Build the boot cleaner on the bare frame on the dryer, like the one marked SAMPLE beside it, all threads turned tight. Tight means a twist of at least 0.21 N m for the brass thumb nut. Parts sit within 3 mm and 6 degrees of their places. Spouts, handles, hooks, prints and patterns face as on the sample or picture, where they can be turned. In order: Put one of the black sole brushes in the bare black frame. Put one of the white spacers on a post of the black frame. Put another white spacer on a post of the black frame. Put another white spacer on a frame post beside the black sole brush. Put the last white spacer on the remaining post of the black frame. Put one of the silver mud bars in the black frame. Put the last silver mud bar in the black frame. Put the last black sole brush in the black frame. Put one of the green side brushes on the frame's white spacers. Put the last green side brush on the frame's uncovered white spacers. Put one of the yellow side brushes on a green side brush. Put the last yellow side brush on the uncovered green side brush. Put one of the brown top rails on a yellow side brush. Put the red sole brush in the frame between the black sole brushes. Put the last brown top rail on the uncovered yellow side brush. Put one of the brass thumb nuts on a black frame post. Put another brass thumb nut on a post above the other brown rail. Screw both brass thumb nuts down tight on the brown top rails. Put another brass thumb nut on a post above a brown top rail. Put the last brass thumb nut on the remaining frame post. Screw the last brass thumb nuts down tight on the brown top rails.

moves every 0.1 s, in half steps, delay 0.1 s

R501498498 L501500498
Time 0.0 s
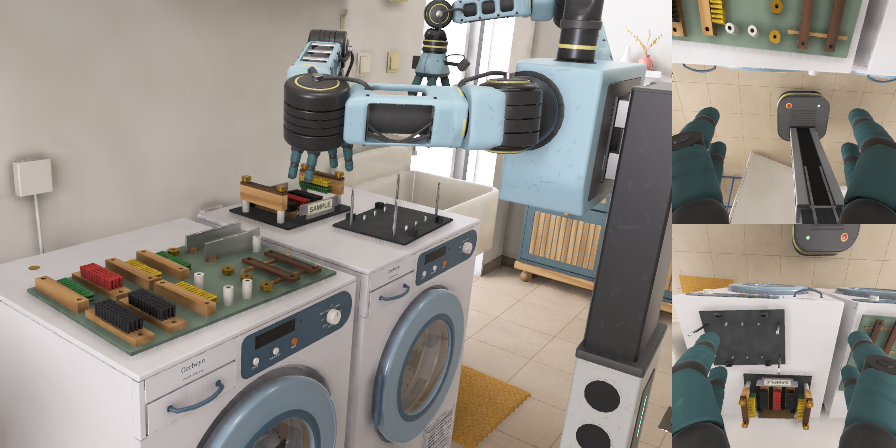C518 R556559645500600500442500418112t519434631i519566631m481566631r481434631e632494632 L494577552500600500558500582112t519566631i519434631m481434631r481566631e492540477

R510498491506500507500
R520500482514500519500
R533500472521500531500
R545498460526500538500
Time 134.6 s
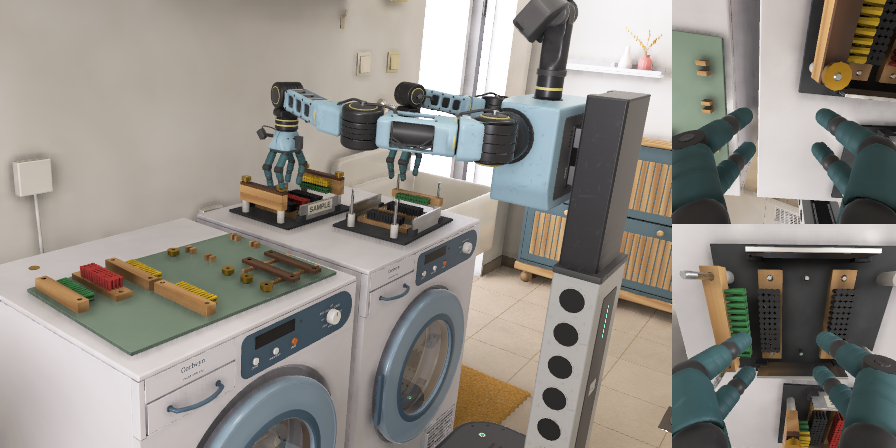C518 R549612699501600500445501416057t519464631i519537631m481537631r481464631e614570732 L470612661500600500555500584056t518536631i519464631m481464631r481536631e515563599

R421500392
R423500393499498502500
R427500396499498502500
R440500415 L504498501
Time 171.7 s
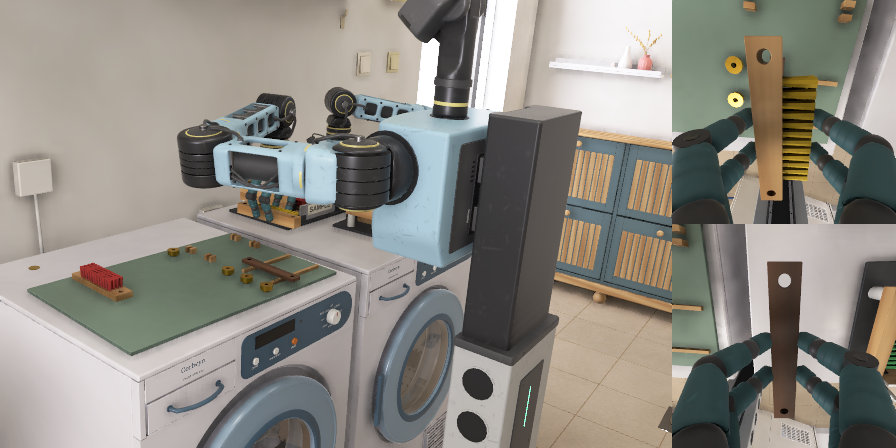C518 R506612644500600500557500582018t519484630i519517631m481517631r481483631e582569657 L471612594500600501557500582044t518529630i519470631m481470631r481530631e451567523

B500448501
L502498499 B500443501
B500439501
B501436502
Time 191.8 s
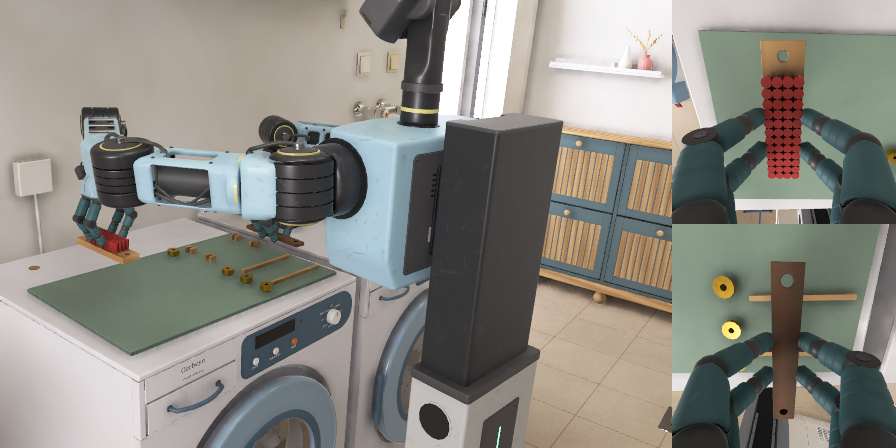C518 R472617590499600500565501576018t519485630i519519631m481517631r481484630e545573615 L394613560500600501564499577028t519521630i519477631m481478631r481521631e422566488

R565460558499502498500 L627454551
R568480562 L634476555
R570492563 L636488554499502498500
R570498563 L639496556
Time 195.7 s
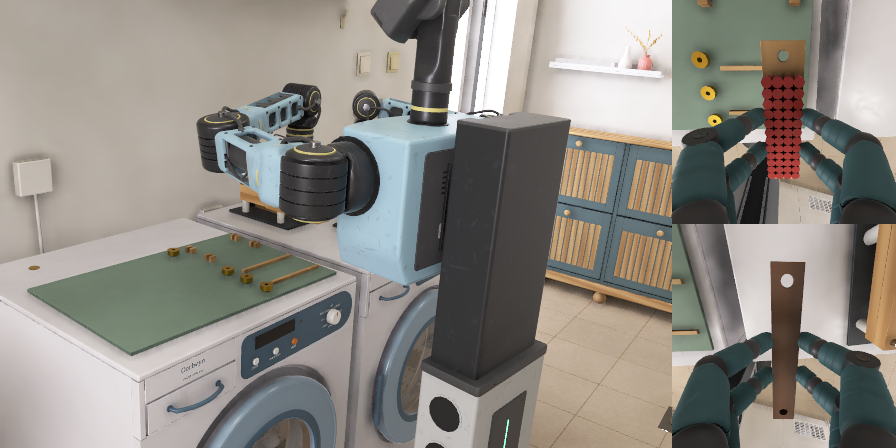C518 R520612637500600500566500575018t519485630i519518630m481517630r481483630e595569626 L483607602500600500566500575028t519521630i519477631m481478631r481522631e454563532

B504458505
B504453506
B505449506
B505445507
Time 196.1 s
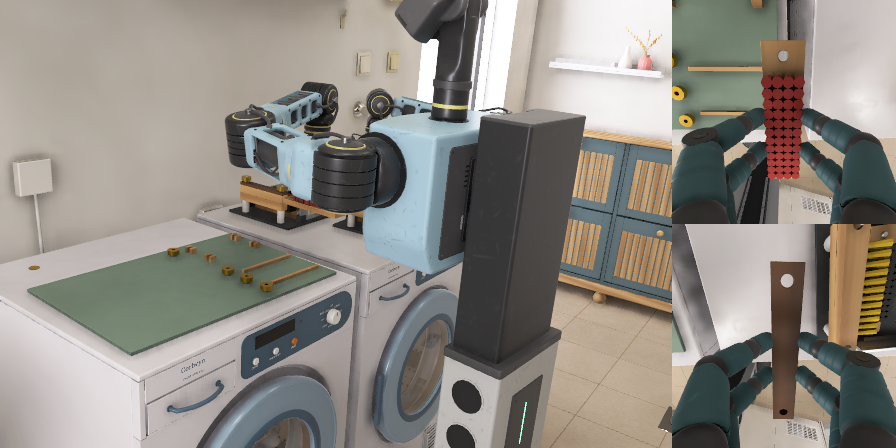C518 R531612653500600500565500576018t519485630i519518630m481517630r481483630e605569642 L495607618500600500564500577028t519521630i519477631m481478631r481522631e466563545

B506441508
B506438508
B506437508
B506435508
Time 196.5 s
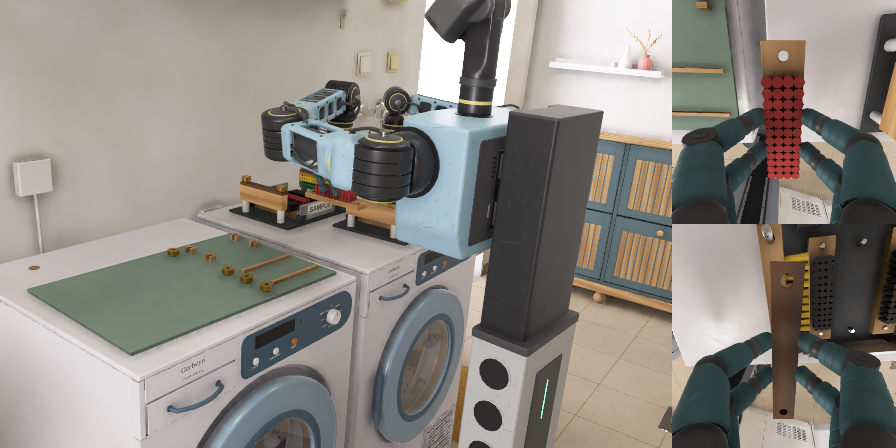C518 R544612673500600500563500578018t519485630i519518630m481517630r481483630e617569663 L509607637500600500563500578028t519521630i519477631m481478631r481522631e481563563

B506434509
B506434509
B506436508
B506437508
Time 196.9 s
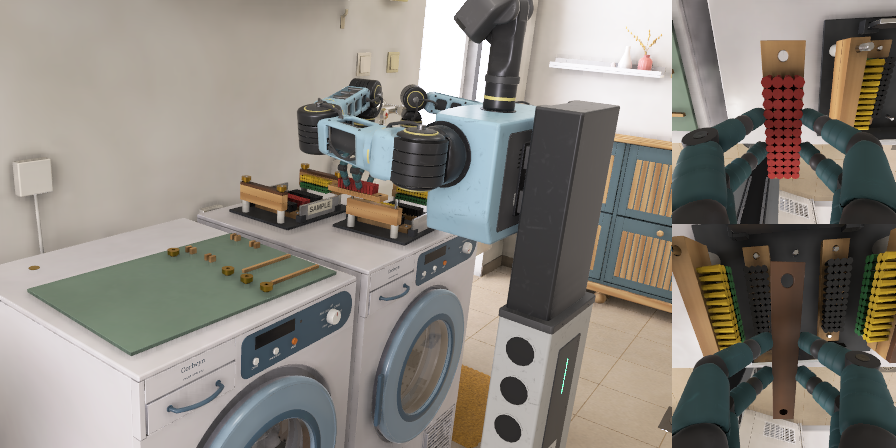C518 R555612691500600500561500579018t519485630i519518630m481517630r481483630e631569685 L521607654500600500561500579028t519521630i519477631m481478631r481522631e496563582

B506438508
B506441508
B506444507
B505448507
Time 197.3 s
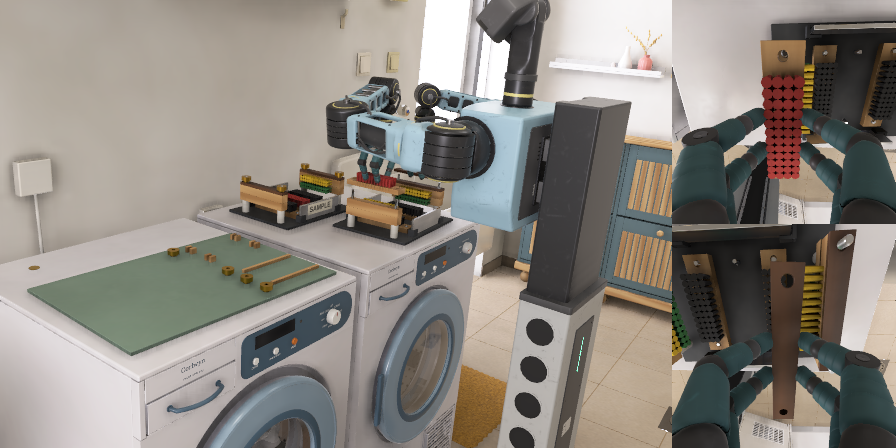C518 R568612713500600500559500581018t519485630i519518630m481517630r481483630e642569707 L534607675500600500559500581028t519521630i519477631m481478631r481522631e510563600

B504453506
B504458505
B504463505
Lt500482493i501531484m501532484r501469485 B503469504
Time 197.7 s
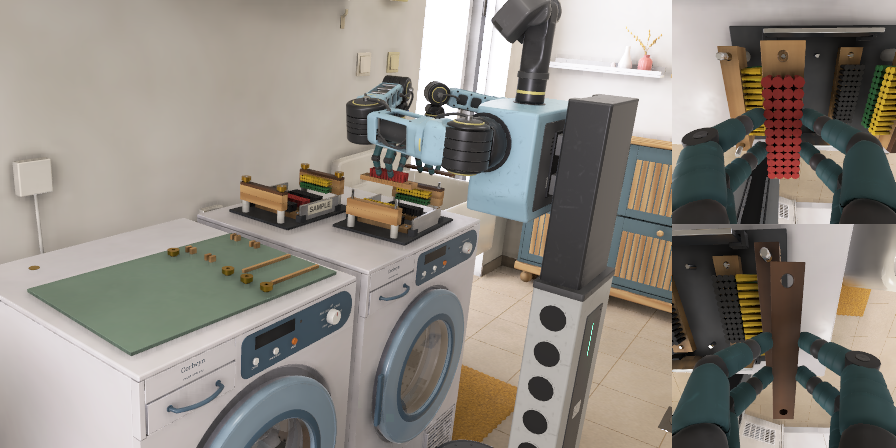C518 R574612725500600500558500581018t519485630i519518630m481517630r481483630e650569722 L542607687500600500558500582028t519521630i519477631m481478631r481522631e520563613

Li501531484m501532484r501469485 B502475503
Li501531485m501532485r501469486 B501482502
B501488502
hold
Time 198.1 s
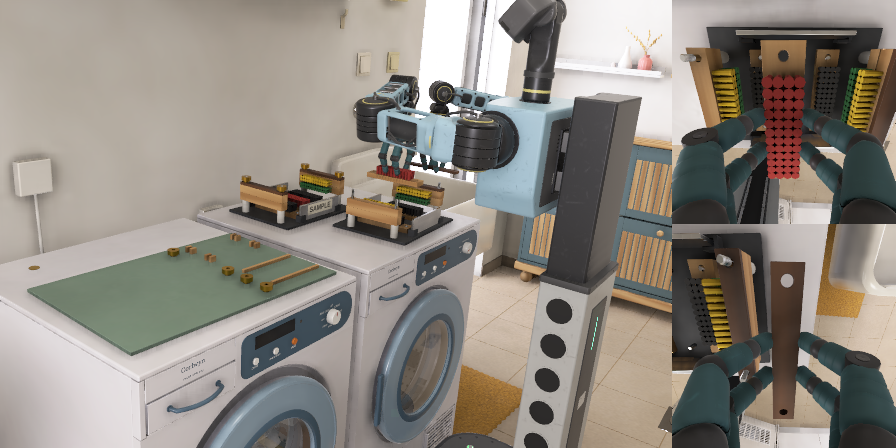C518 R578612732500600500557500582018t519485630i519518630m481517630r481483630e654569729 L546607693500600500557500582028t519521630i519478630m481478631r481522631e524563619

hold
Li501531485m501532485r501469486
Li501531485m501532485r501469486
Li501531485m501532485r501469486
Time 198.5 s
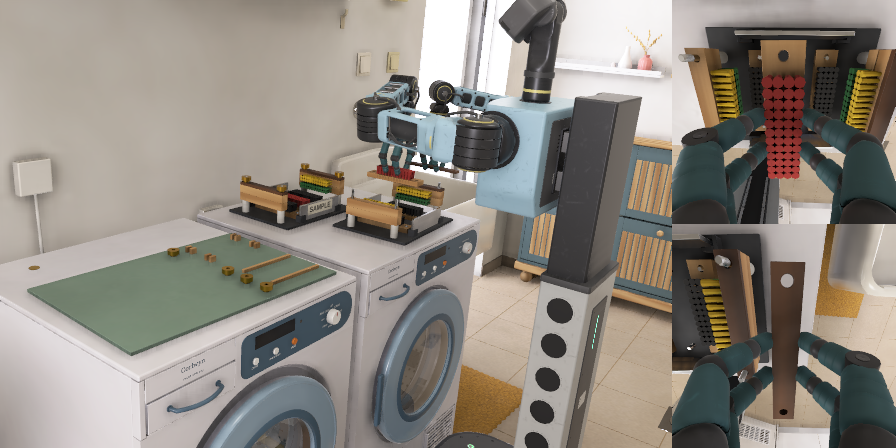C518 R578612731500600500557500582018t519485630i519518630m481517630r481483630e654569730 L545607693500600500557500582028t519521630i519478630m481478631r481522631e524563620

Li501531485m501532485r501469486
Li501531485m501532485r501469486
Li501531485m501532485r501469486
Li501531485m501532485r501469486
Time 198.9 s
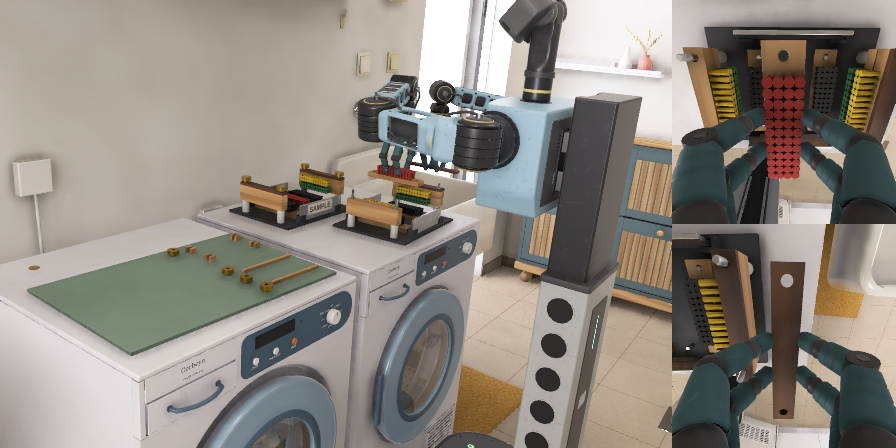C518 R578612732500600500557500582018t519485630i519518630m481517630r481483630e654569730 L546607693500600500557500582028t519521630i519478630m481478631r481522631e524563620

Li501531485m501532485r501469486
Li501531485m501532485r501469486
Li501531485m501532485r501469486
Li501531485m501532485r501469486
Li501531485m501532485r501469486
L504498501i501531485m501532485r501469486
L510500507i501531485m501532485r501469486
L516514512i501531485m501532485r501469486
